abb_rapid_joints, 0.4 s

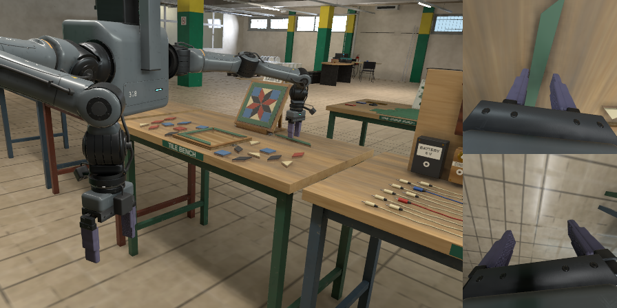R joints -24 100 8 122 -71 0 125, 332 -450 55, 0 0 -100, 0 100 0, 94. L joints 89 66 -114 31 -76 21 -146, 395 757 36, 0 0 -100, -41 -91 0, 40. Torso joints 403. Base. Camera 808 -945 460, -38 87 -30, 91 41 5
T_ROB_R: MoveAbsJ [-23.9,100.5,8.0,122.1,-71.2,-0.3,124.9], vmax, fine, tool0;
T_ROB_R: g_MoveTo 94.0;
T_ROB_L: MoveAbsJ [89.1,65.6,-114.3,31.0,-76.2,21.2,-146.2], vmax, fine, tool0;
T_ROB_L: g_MoveTo 39.5;
Set_torso [402.8];
Set_base [0.0,0.0,0.0];

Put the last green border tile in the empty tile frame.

T_ROB_L: MoveAbsJ [89.1,65.9,-114.3,31.3,-76.2,21.1,-146.2], vmax, fine, tool0;
Set_base [-0.1,0.0,0.0];
